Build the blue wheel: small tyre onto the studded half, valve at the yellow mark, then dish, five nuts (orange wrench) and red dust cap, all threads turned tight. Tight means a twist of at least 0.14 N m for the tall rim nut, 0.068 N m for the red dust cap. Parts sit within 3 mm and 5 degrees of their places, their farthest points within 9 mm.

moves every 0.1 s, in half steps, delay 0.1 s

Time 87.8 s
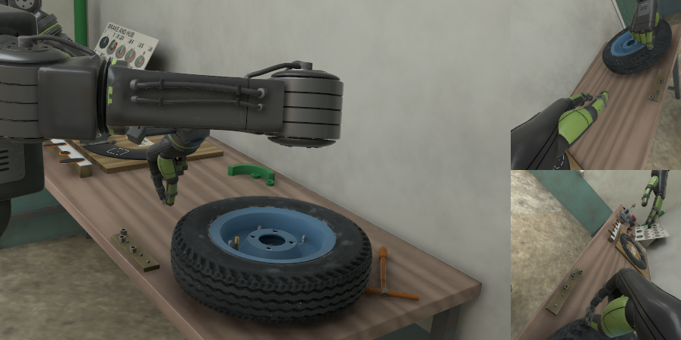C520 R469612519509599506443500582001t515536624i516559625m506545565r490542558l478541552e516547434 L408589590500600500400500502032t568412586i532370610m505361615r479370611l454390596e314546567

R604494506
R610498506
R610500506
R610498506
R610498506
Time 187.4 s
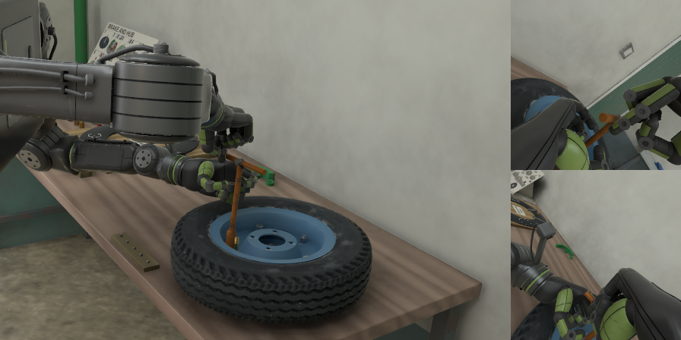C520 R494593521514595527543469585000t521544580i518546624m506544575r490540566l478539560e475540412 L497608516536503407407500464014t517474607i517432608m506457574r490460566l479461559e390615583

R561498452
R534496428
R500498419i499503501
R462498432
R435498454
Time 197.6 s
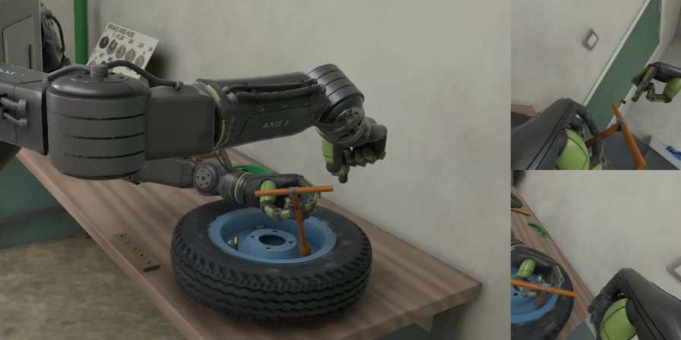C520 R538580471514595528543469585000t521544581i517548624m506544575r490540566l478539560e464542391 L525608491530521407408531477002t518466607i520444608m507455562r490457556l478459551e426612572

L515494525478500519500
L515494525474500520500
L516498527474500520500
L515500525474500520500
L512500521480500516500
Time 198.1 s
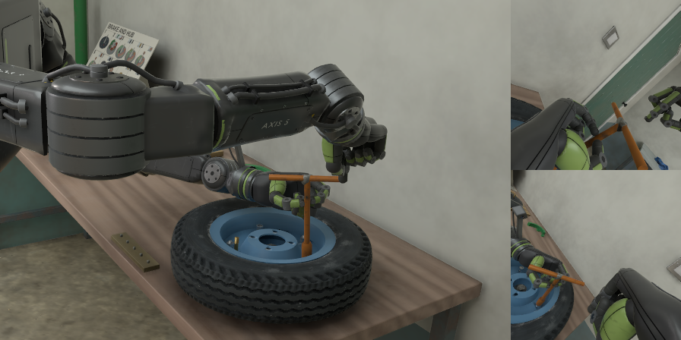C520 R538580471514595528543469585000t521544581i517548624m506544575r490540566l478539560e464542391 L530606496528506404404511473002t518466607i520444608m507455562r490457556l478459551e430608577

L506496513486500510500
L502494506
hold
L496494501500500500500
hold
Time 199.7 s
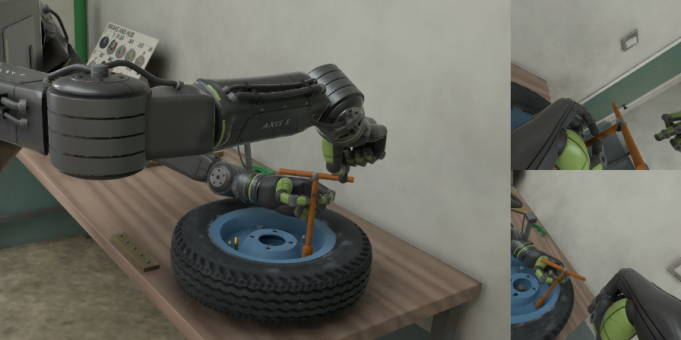C520 R538580472514595528543469585000t521544581i517548624m506544575r490540566l478539560e464542391 L532607501528494404404497472002t518466606i520444608m507455562r490457556l478459551e435602584

R483506557 L498502501t501496498i500505497
R482510568e522486535 L497502503t500499499i500502499
R481514566 L496498501t500501500i500499500
R484522552 Lt500504501i500497500
R487528535 Lt500506501i500495499
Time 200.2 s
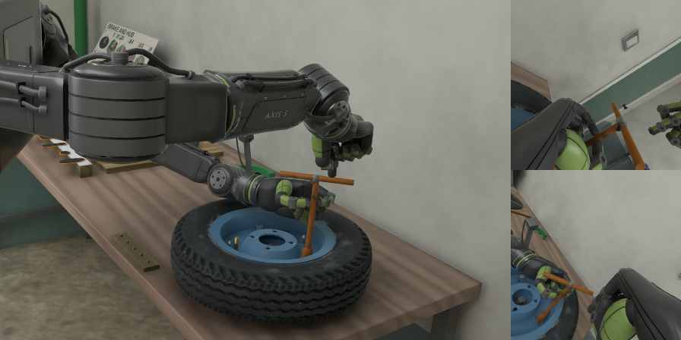C520 R535583485514595528543469585000t521544581i517548624m506544575r490540566l478539560e468539396 L532608501528494404404497472002t518466606i519444608m507455562r490457556l478459551e435602584

R491540521 L498500499500500500500t499509500i499489500m500501505r500501502l500500503
R493540512 Lt499505499i498491500m500502507r500502506l500501503
R476526509 L497498503506500498500m500501508r500501505l501502506
R455508511 L493496506510500499500t500499500m500500506l500501504
R444496528e498466501 L491494505513500501500m500500505r500500502l500500503
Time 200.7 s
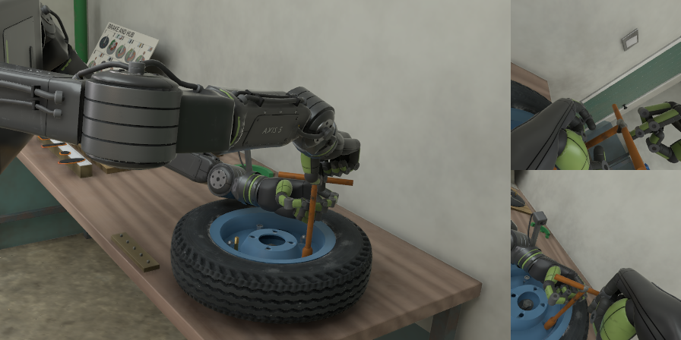C520 R532592491514595527543469585000t521544581i517548624m506544575r490540566l478539560e469542399 L532608501528495404404497472015t517475606i518433608m507456569r490459561l478460555e435602584

R442496552e509454524 L490492501512498499500r500500502l500500502
R466496572500498500500e521458552 L493490496508494498500
R501500577 L496496499502486499500r500500502
R539498566 L498500501500482500500l500500501
R563498540i500501500 L497500503500482500500e454546411
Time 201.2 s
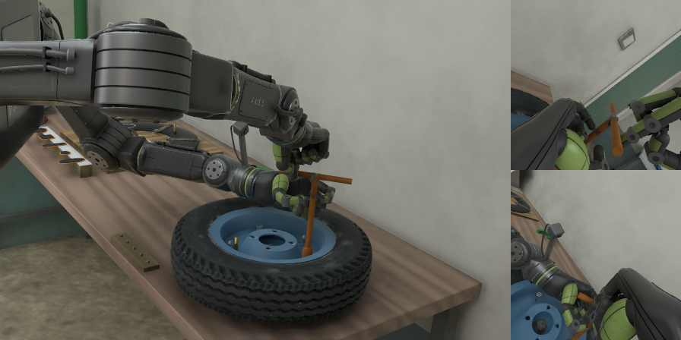C520 R524592505514595527542469585000t521544581i517546624m506544575r490540566l478539560e473533407 L531607501533503406406500467014t517474607i517432608m507456574r490459564l478460558e426612574

R573498502 L496498499499482498500r500501501
R567498466i500502501 L496498499499482498500l501501501
R544498436i499503501 L495498497500482500500r500501501
R513498421 L495496497500484500500
R473498427i500499500e475494432 L498498499500490500500
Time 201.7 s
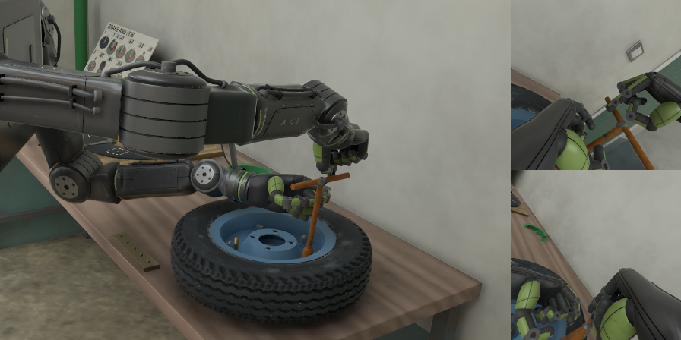C520 R540592503513595528542469585000t521544581i517549625m506544575r490540566l478539560e475545413 L531608502548503412412500452014t517474607i517432608m507456574r490460566l479461560e415621552

R441496444i500501500
R424496482 L498496501
R419498516i500499500
R438498553i499502501
R465498574e520458550 L499498502
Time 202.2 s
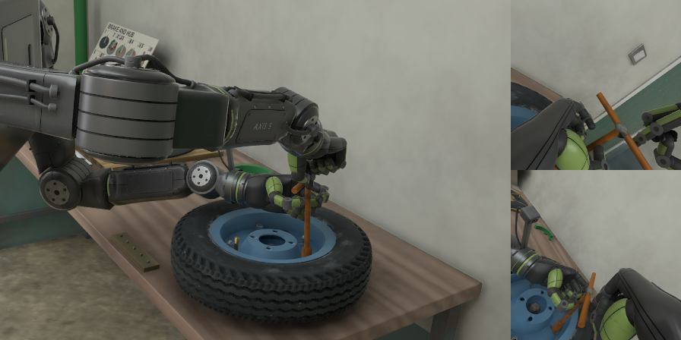C520 R527592493514595528542469585000t521544581i517549625m506544575r490540566l478539560e469540398 L531608502552503415414500448014t517474607i517432608m507456574r490460566l479461560e413621547

R504498580i500498499
R538498570
R565498538i500498499
R576498504i500501500
R566498463i500501500
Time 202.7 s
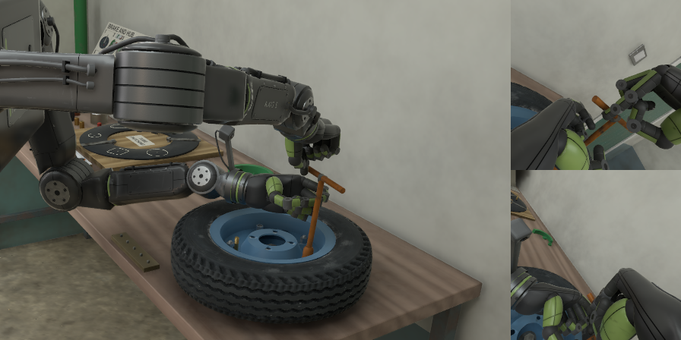C520 R531592510513595527542470585000t521544580i518545624m506544575r490540566l478539560e475539413 L531608502552503415414500448014t517474607i517432608m507456574r490460566l479461560e413622547

R544498436
R507496421e483508449
R473496425i499502501
R442496448
R422498480i499502501
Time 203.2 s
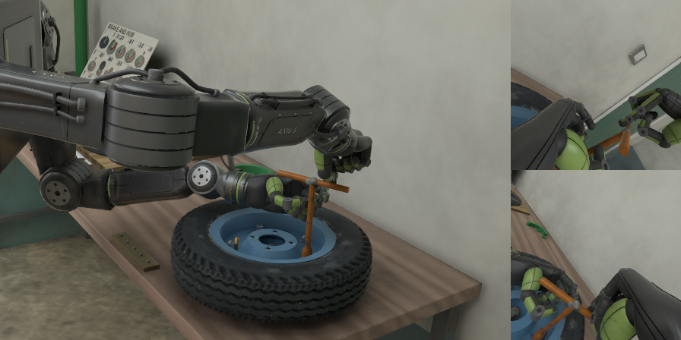C520 R538592495514595528542469585000t521544580i518546624m506544575r490540566l478539560e472545405 L531608502552503414414500448014t517474607i517432608m507456574r490460566l479461560e413622547

R421498522i499502501
R436498553e508454521
R469498575e523462554
R504498582
R543498565
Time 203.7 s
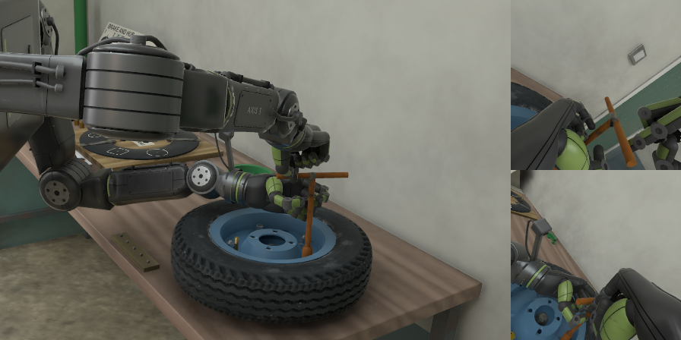C520 R523592501514595528542469585000t521544581i517547624m506544575r490540566l478539560e471536403 L531608502552503414414500448014t517474607i517432608m507456574r490460566l479461560e413622547

R567498537
R574498498i499503501
R566498463
R539498433
R507498421e481510447
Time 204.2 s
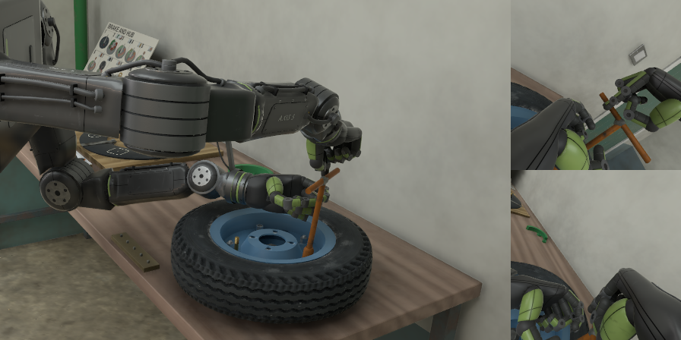C520 R539592506513595528542470585000t521544581i517549625m506544575r490540566l478539560e476546414 L531608502552503414414500448014t517474607i517432608m507456574r490460566l479461560e413622547

R470496430e472490431
R438496449i500499500
R421500485i500498499
R421496522
R441498556
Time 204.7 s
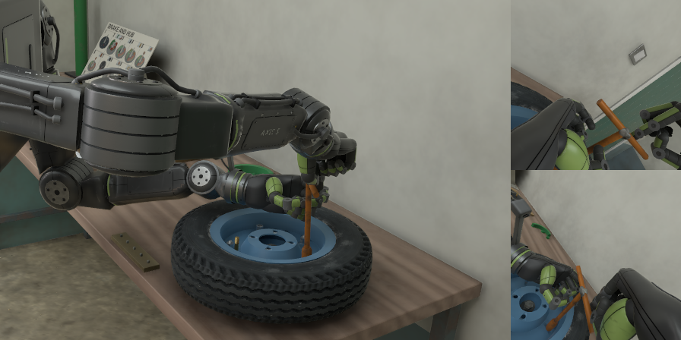C520 R530592492514595528542469585000t521544581i517551625m506544575r490540566l478539560e469543398 L531608502552503414414500448014t517474606i517432608m507456574r490460566l479461560e413621547

R470498577i500497499e523464552
R508498581
R544498567
R567500533i500499500
R576498497
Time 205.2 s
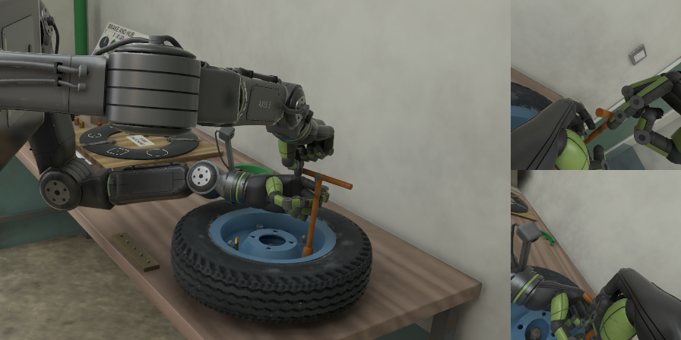C520 R527592509514595527542469585000t521544581i518545623m506544575r490540566l478539560e475539411 L531608502552503414414500448014t517474607i517432608m507456574r490460566l479461560e413621547

R563498457
R539496433i499503501
R503496422e480504445
R469496426i500503501e472490429
R436496451i500501500
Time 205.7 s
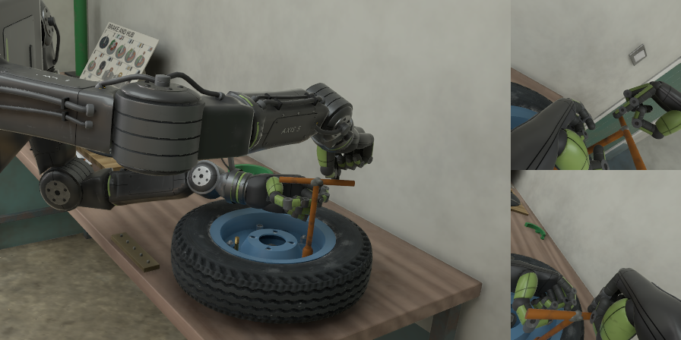C520 R540592498514595528542469585000t521544581i517548625m506544575r490540566l478539560e474547408 L531608502552503414414500448014t517474607i517432608m507456574r490460566l479461560e413622547

R418498483
R418498525
R431498559
R468498584
R504498595e535486580
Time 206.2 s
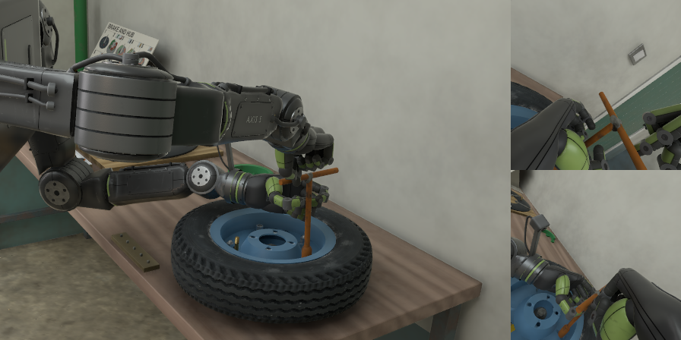C520 R522592497514595528542469585000t521544580i518546624m506544575r490540566l478539560e469539399 L531608502552503414414500448014t517474607i517432608m507456574r490460566l479461560e413622547

R536498577e533508580
R553498549e521526559
R553500518e513532538 Le501502498
R542498501i499503501
R531494493
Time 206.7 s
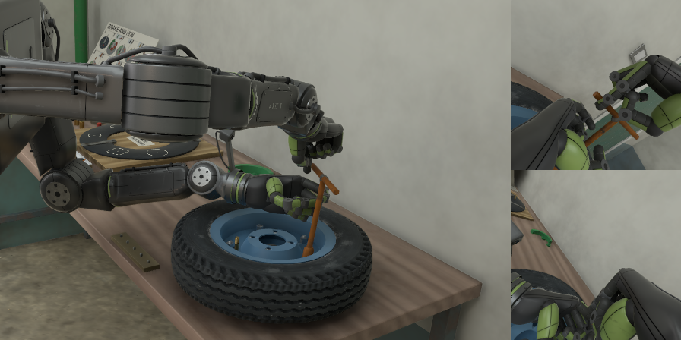C520 R531593513513595527542470585000t521544580i518546624m506544575r490540566l478539560e476542416 L531608502552503414414500448014t517474607i517432608m507456574r490460566l479461560e413622546

R525498493
Ri499504501
hold
R503498497
hold
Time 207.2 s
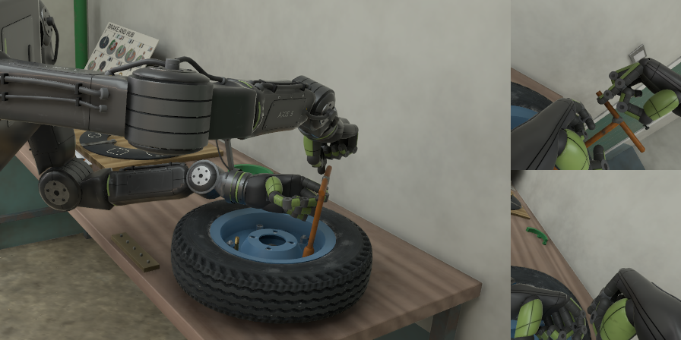C520 R536592512513595528542469585000t521544580i518545624m506544575r490540566l478539560e477545418 L531608502552503414414500448014t517474607i517432608m507456574r490460566l479461560e413622547

R501498498
R501498498
R507498494i499506502
R512498492
R510498493i499506502
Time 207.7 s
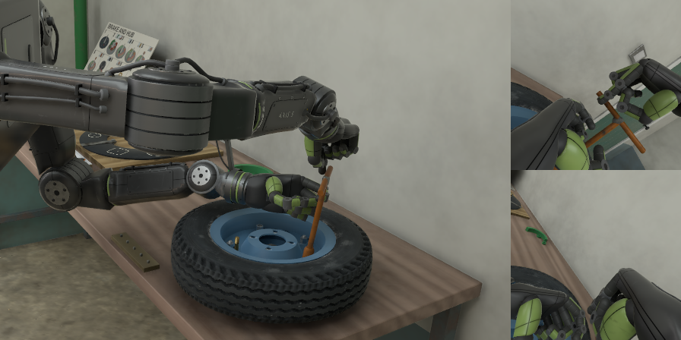C520 R537592512513595528542469585000t521544580i518545624m506544575r490540566l478539560e477545418 L531608502552503414414500448014t517474607i517432608m507456574r490460566l479461560e413622547

Ri499507502
hold
Ri498507502
Ri498508502
R494498502499502498500 L499500498498500499500
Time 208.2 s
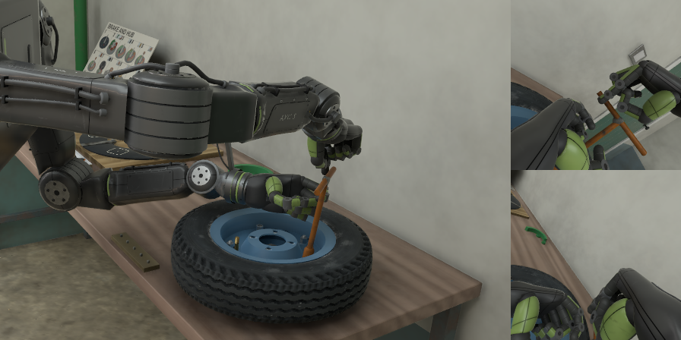C520 R538592511513595528542469585000t521544581i517547624m506544575r490540566l478539560e477546418 L531608502552503414414500448014t517474607i517432608m507456574r490460566l479461560e413622547

R485498506 L501502496
R481496507i498507502 L503502495495500497500
R481496505 L501502496t500495500i500505500
R485496504i500499500 L498500499498498499500
R486498502i501495499 Li500505500
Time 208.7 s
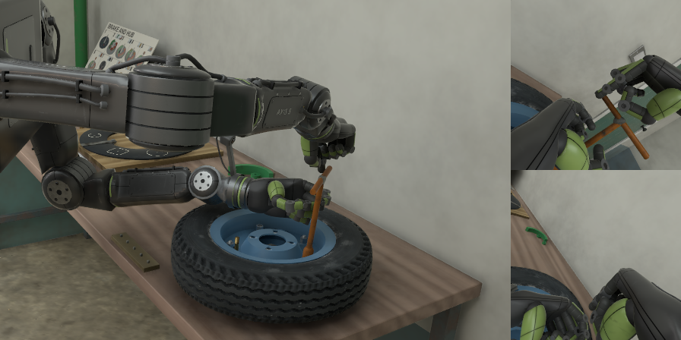C520 R535592513514595527543469585000t521544581i516554626m506544575r490540566l478539560e477544417 L532609501552500414414500448011t517472607i517435608m507456574r490460566l479461560e414621548

R486498502 Lt500498500i501505500
R486498502 Li501505500
R486498502 Lt500498500i501505500
R482494501 Lt500497500i500505500
R474474497 Lt500497500i500505500
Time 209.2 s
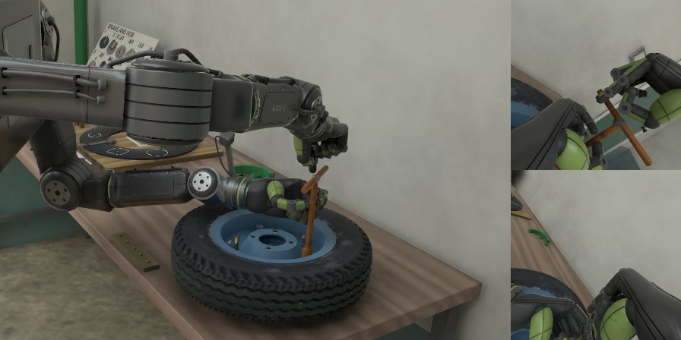C520 R532592513514595527543469585000t521544581i517547624m506544575r490540566l478539560e477542416 L532609501552500415415500448003t517468607i519442608m507456574r490460566l479461560e414621547

R469450494e494462485 Lt500496500i500505500
R471432492e491454484 Lt500499498i500502498
R473428487e488458480 Lt501497497i501504497m500500498r500500498l500499498
R464446467e480468460 Lt501495496i501505495m500500497r500500497l501500497
R452472447e471476440 Li501506496m500500497l501500497
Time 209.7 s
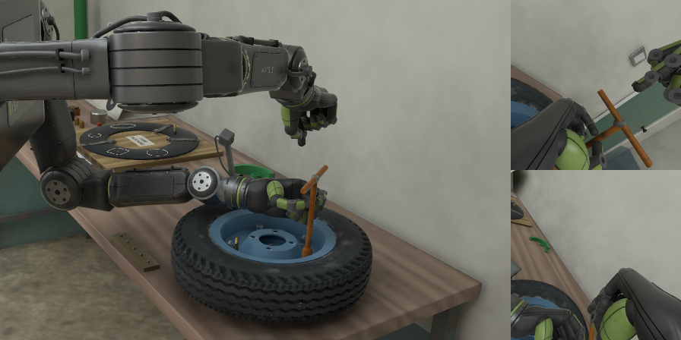C520 R525578511515595528543469585000t521544581i518547624m506544575r490540566l478539560e474532411 L532609501552499415415500448002t517467607i518444608m507456573r490460565l479461559e414621547

R457492452 Lt501493497i502508496m500500497r500500497l501500497
R470508469 Lm500500497r500500497
R487518489 Lm500500497l500500498
R494522500 Lm500500497r500500497l500500498
R497514503
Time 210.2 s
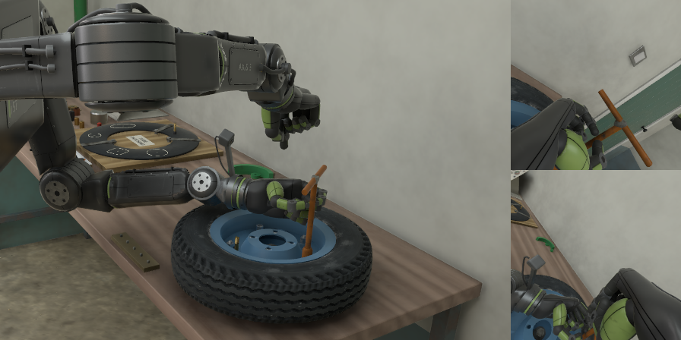C520 R518579502515595528543469585000t521544581i518547624m506544575r490540566l478539560e469529401 L532609501552500415415500448001t518467607i520444608m507456568r490460561l479461555e414622547

Li500507496m500500497r500499497l500499498
hold
Lm500500497l500499498
L498498501m500499498r499499499
hold
hold
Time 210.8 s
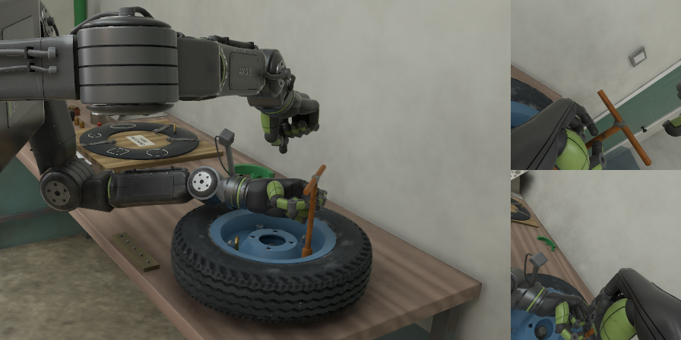C520 R518580502514595527543469585000t521544581i518547624m506544575r490540566l478539560e469530401 L532609501552499415415500448002t517467607i518444608m507456563r490459557l479460552e414622547

Lm500499499r500499499l500499499
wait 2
L497494505498502499500
L498490507496502499500
L498482507496500499500
L497474503
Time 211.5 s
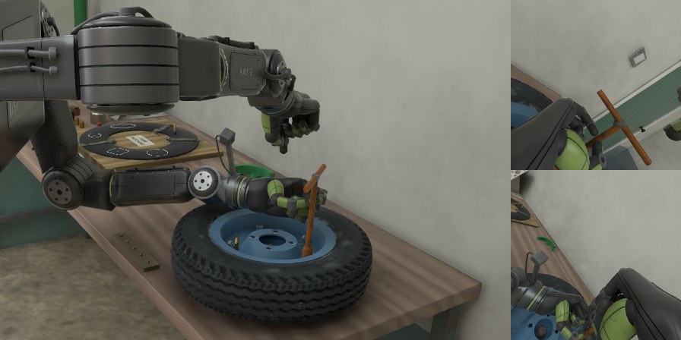C520 R518580502514595527543469585000t521544581i518547624m506544575r490540566l478539560e469530401 L532608502552498414414499448002t517467607i518444608m507454562r490458556l478459551e414622549

L496464501
L494458502
L490462509503498503500e501498489
L485474521508498508500e496500501
L480484533511496511500e492500508
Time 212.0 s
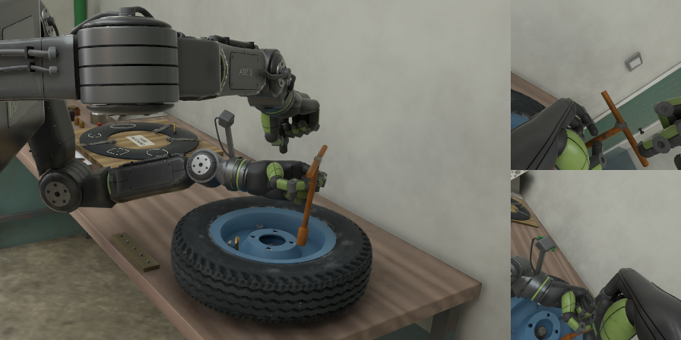C520 R518580502514595527543469585000t521544581i518547624m506544575r490540566l478539560e469530401 L531600503553500415415498447002t517467607i518444608m507454562r490458556l478459551e414622545

L476494540515494515500e491502519
L475498544517494516500e492502531
L475500544518494518500e496500538
L475500544518496518500e499498548
L476502542515496517500e501494554
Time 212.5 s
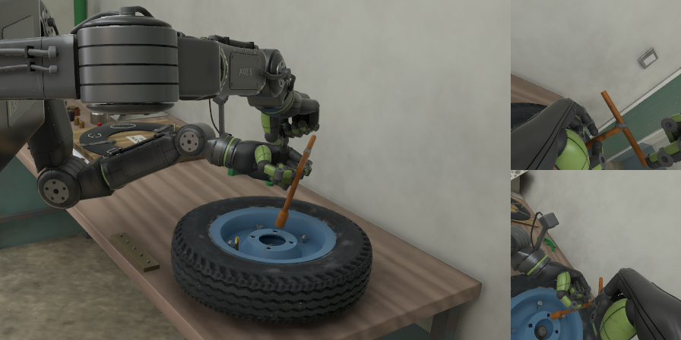C520 R518580502514595527543469585000t521544581i518547624m506544575r490540566l478539560e469530401 L525600515556520419419494442002t517467607i518444608m507454562r490458556l478459551e411622550

L478504539515494517500e504492557
L481508535517494516500e505490555
L489518522517496516500e511492532
L500524506512496513500e515492517
L504518499507498509500e513494509
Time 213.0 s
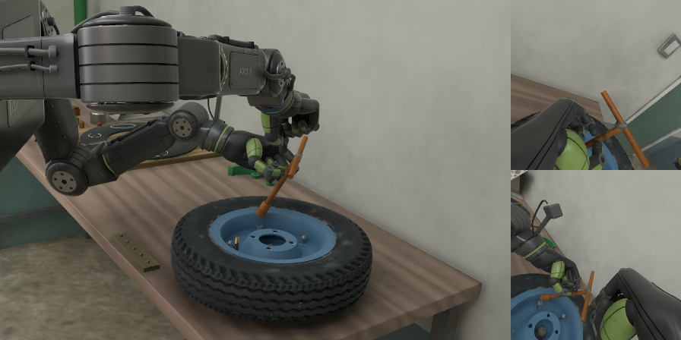C520 R518580502514595527543469585000t521544581i518547624m506544575r490540566l478539560e469530401 L521604523555539426423491437002t517467607i518444608m507454562r490458556l478459551e411620563

L501506498503500503500e507496504
L498498499e504500501
Le502500499
hold
hold
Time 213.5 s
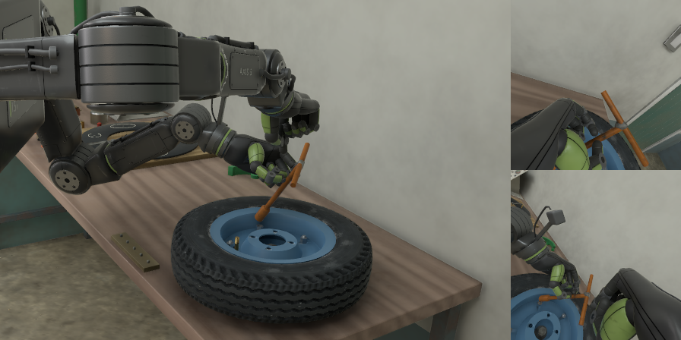C520 R518580502514595527543469585000t521544581i518547624m506544575r490540566l478539560e469530401 L522606523554542427423490437002t517467607i518444608m507454562r490458556l478459551e413620564

L502500501491500496500
L504504501481500493500
L502502501
L501498502495500497500
hold
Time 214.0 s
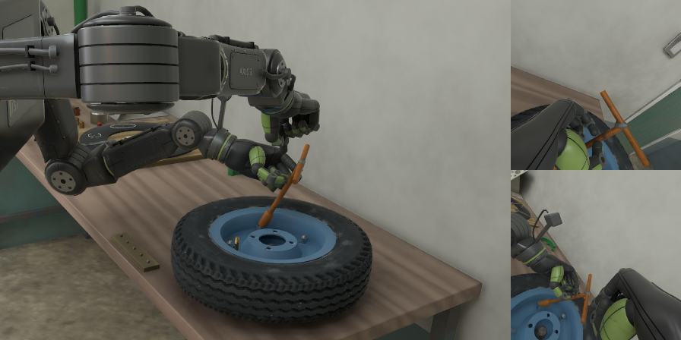C520 R518580502514595527543469585000t521544581i518547624m506544575r490540566l478539560e469530401 L523607523555534424423487438002t517467607i518444608m507454562r490458556l478459551e411620564

hold
L496498499503500503500
L496502499505500505500
L496504499
L498504501
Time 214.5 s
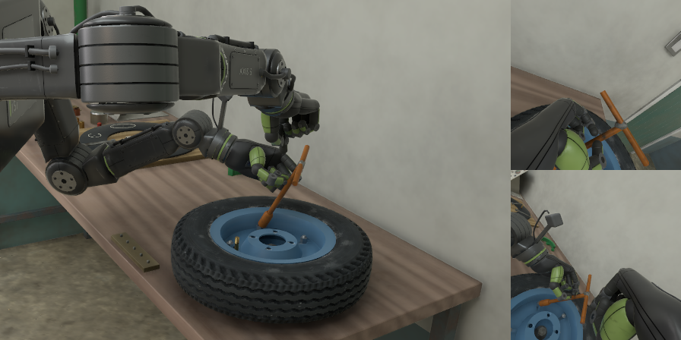C520 R518580502514595527543469585000t521544581i518547624m506544575r490540566l478539560e469530401 L523608523555537425423487438002t517467607i518444608m507454562r490458556l478459551e411620564

L495502504
L493500504501502502500
L490500507
L490500507500500500500
L490502509497498497500
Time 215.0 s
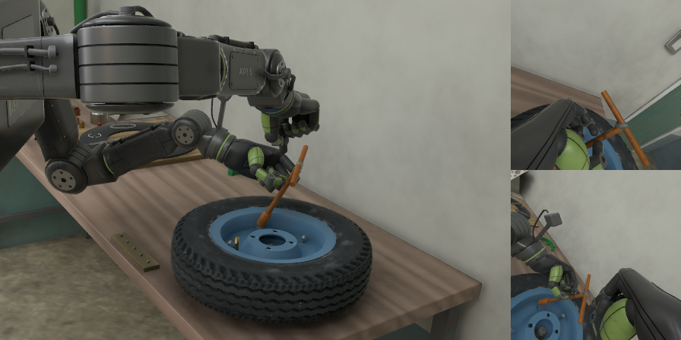C520 R518580502514595527543469585000t521544581i518547624m506544575r490540566l478539560e469530401 L522608524554537424422487438002t518467607i519444608m507454562r490458556l478459551e411620565

L488502510494500493500
L483500513489500489500
L478498519485500483500
L475498522481500478500
L475500522478500475500
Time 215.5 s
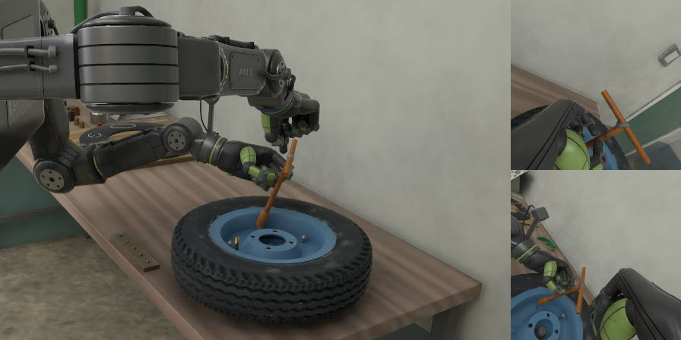C520 R518580502514595527543469585000t521544581i518547624m506544575r490540566l478539560e469530401 L519606527557524422421490439002t519467607i519444608m507454562r490458556l478459551e404621567

L475500522476500475500
L475502524479500477500
L480502518484498482500
L485504513488498487500
hold
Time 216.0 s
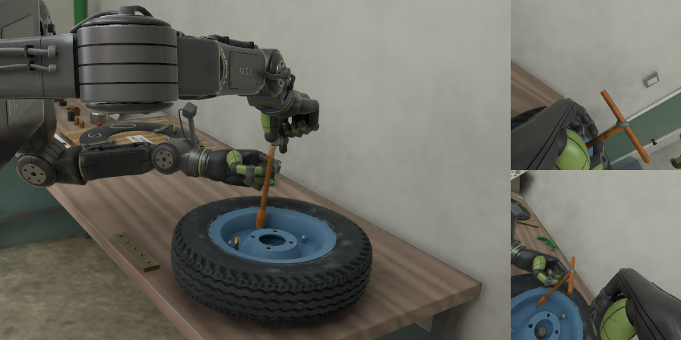C520 R518580502514595527543469585000t521544581i518547624m506544575r490540566l478539560e469530401 L513605532560498420420495440002t519467607i519444608m507454562r490458556l478459551e393620572

L496502501498500499500
hold
hold
L498492501t498493496r500499500
L498484501503502503500
L505484495507504509500
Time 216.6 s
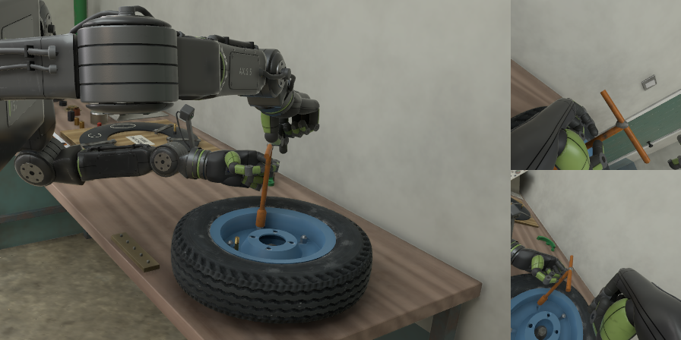C520 R518580502514595527543469585000t521544581i518547624m506544575r490540566l478539560e469530401 L513605532560496420420495441002t517467607i519444608m507454562r490457556l478459551e392620573

L513488486513506515500
L521494479518506520500e546496508
L525498476519506522500
L525502476519508524500
L523504477520508526500
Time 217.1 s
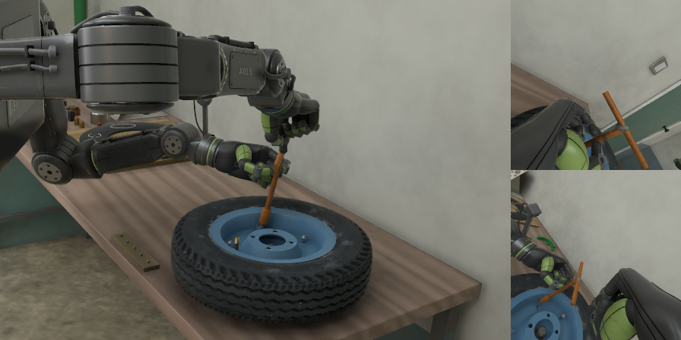C520 R518580502514595527543469585000t521544581i518547624m506544575r490540566l478539560e469530401 L518605528554516418418489444002t516466607i518444609m507454562r490457556l478459551e401619574

L521506478522508525500
L519506480519508524500t502493496
L511502487513504515500
L503498495
hold
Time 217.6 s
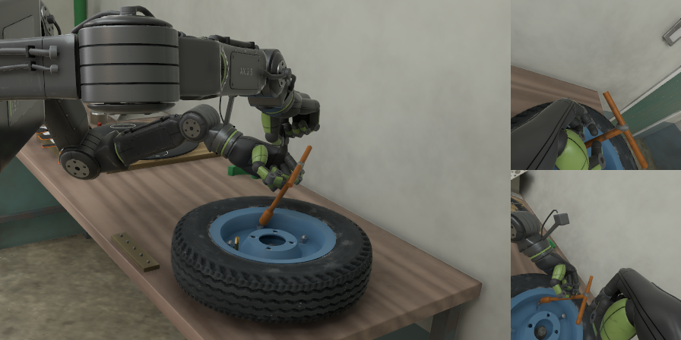C520 R518580502514595527543469585000t521544581i518547624m506544575r490540566l478539560e469530401 L523608523545538419418482446002t516466607i518444609m507454562r490457556l478459551e415616575

hold
hold
hold
L499498498496492501500
L499500498492482500500
